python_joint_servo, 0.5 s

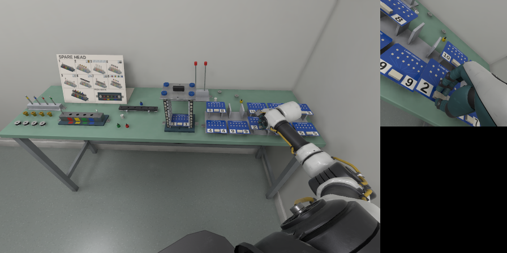R joints 6 54 72 39 -47 22, 438 -657 90, 4 -3 -100, 86 -51 5, 9, tips 15 34 125, 24 57 126, 6 58 125, -10 40 59, -21 40 53. Torso joints 413. Base. Head -28 45. Camera 65 -45 713, 62 -33 -71, -47 -88 0
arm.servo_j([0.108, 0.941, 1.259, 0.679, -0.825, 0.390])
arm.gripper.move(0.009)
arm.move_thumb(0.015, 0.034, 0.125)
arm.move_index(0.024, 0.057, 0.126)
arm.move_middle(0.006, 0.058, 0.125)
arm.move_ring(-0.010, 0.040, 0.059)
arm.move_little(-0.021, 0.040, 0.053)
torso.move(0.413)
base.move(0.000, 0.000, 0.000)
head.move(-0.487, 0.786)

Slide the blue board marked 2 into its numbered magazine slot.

arm.servo_j([0.027, 0.792, 1.627, 0.374, -1.059, 0.672])
arm.gripper.move(0.000)
arm.move_thumb(0.016, 0.048, 0.120)
arm.move_index(0.022, 0.049, 0.123)
arm.move_middle(0.006, 0.050, 0.122)
arm.move_ring(-0.011, 0.042, 0.057)
arm.move_little(-0.021, 0.041, 0.052)
